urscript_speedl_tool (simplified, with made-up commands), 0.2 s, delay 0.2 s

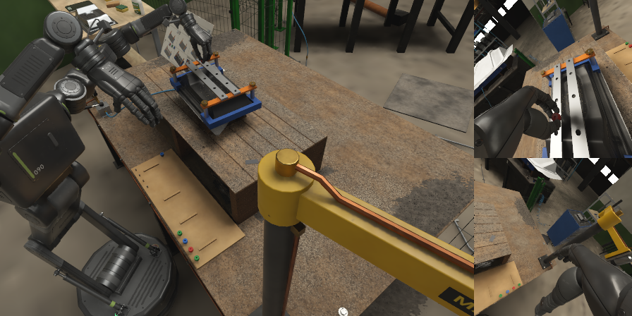R -272 451 595, 0 100 0, 94 0 -33, 96, tips 15 -12 123, 21 106 124, 4 106 125, -13 107 122, -28 104 102. L -187 650 1223, 0 100 0, -82 1 58, 9, tips 15 -35 124, 24 -60 125, 5 -58 125, -10 -43 56, -22 -42 51. Base. Camera 1090, -4 73 69, 100 5 0

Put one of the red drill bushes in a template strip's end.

right: speedl(in_tool([0.000, 0.002, 0.001, 0.00, 0.00, 0.00]), a=5)
right: rq_move(0)
right: set_thumb([0.000, 0.000, 0.000])
right: set_index([0.000, 0.000, 0.000])
right: set_middle([0.000, 0.000, 0.000])
right: set_ring([0.000, 0.000, 0.000])
right: set_little([0.000, 0.000, 0.000])
left: speedl(in_tool([-0.023, 0.006, 0.023, 0.00, 0.00, 0.02]), a=5)
left: rq_move(255)
left: set_thumb([0.000, 0.000, 0.000])
left: set_index([0.000, 0.000, 0.000])
left: set_middle([0.000, 0.000, 0.000])
left: set_ring([0.000, 0.000, 0.000])
left: set_little([0.000, 0.000, 0.000])
set_base([0.000, 0.000, 0.00])
